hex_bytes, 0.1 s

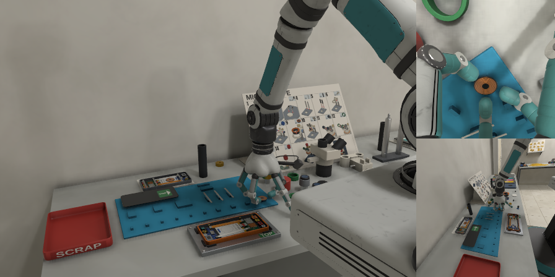R 140 490 922, 0 100 0, -94 0 -34, 36, tips 0 -27 132, 111 -36 131, 15 21 132, -15 21 133, -109 -35 133. Base. Camera 501, -1 31 95, 100 4 0

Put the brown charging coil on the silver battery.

800800800800800800CB28008208007EF8008127E27DB7FA81E7DC7FA800800800800800800
